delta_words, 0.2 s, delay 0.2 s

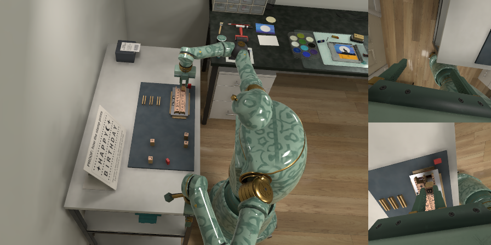R 82 1247 1178, -1 100 0, 100 1 -4, 19. L 98 1154 437, 0 100 1, 11 -1 99, 110. Base. Camera 2165, 5 80 59, 100 -7 0

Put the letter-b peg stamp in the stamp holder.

R left 1 down 13 close 19 L right 0 B500500500
